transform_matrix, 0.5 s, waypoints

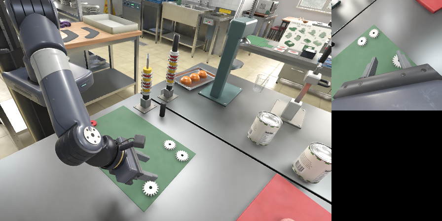R 710 -147 59, 42 56 -71, 80 -60 0, 57. Base. Camera 859 -420 512, -32 73 -61, 87 48 11
matrix: 0.432 0.796 0.424 0.710 0.563 -0.605 0.563 -0.147 0.705 -0.004 -0.710 0.059; gripper: 0.057
base: 0.000 0.000 0.000

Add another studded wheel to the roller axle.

matrix: 0.430 0.793 0.431 0.734 0.563 -0.609 0.559 -0.170 0.706 0.003 -0.708 0.042
